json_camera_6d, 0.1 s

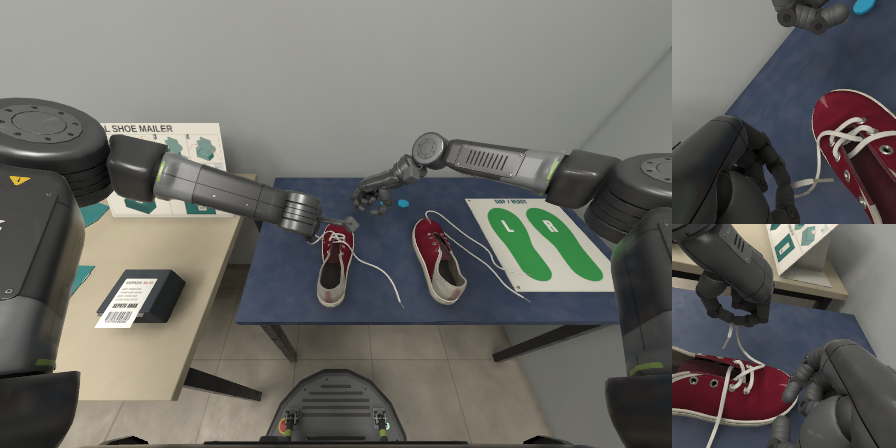R 85 -27 614, -13 81 57, -88 -36 31, 5, tips 17 32 106, 18 61 108, 7 43 74, -10 40 66, -21 39 59. L -67 29 622, -13 64 76, -12 75 -65, 0, tips 18 -39 107, 20 -52 109, 6 -43 67, -10 -41 60, -22 -40 55. Base. Head 0 46. Camera 600, 0 -65 -76
{"right": {"position": [0.085, -0.027, 0.614], "rotation": [-0.452, 0.463, -0.762, -0.883, -0.356, 0.307], "gripper": 0.005, "thumb": [0.017, 0.032, 0.106], "index": [0.018, 0.061, 0.108], "middle": [0.007, 0.043, 0.074], "ring": [-0.010, 0.040, 0.066], "little": [-0.021, 0.039, 0.059]}, "left": {"position": [-0.067, 0.029, 0.622], "rotation": [0.984, 0.174, 0.024, -0.117, 0.751, -0.650], "gripper": 0.000, "thumb": [0.018, -0.039, 0.107], "index": [0.020, -0.052, 0.109], "middle": [0.006, -0.043, 0.067], "ring": [-0.010, -0.041, 0.060], "little": [-0.022, -0.040, 0.055]}, "base": [0.000, 0.000, 0.000], "head": [-0.001, 0.800]}

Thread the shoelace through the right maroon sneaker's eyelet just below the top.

{"right": {"position": [0.085, -0.027, 0.614], "rotation": [-0.452, 0.463, -0.762, -0.882, -0.356, 0.307], "gripper": 0.005, "thumb": [0.017, 0.033, 0.107], "index": [0.018, 0.061, 0.108], "middle": [0.007, 0.043, 0.073], "ring": [-0.010, 0.040, 0.066], "little": [-0.021, 0.039, 0.059]}, "left": {"position": [-0.060, 0.032, 0.624], "rotation": [0.984, 0.174, 0.024, -0.117, 0.751, -0.650], "gripper": 0.000, "thumb": [0.018, -0.042, 0.105], "index": [0.020, -0.049, 0.107], "middle": [0.006, -0.044, 0.067], "ring": [-0.010, -0.041, 0.060], "little": [-0.021, -0.040, 0.055]}, "base": [0.000, 0.000, 0.000], "head": [-0.001, 0.800]}
